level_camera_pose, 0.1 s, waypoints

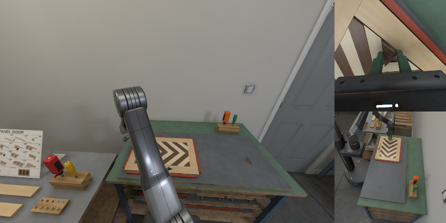R -208 655 616, 0 100 0, -66 0 75, 30. Base. Camera 1517, 0 47 88, 100 0 0
R448664404500600500434500575030 B500500500

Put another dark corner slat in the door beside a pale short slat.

R448667404500600499434500576000 B500501500
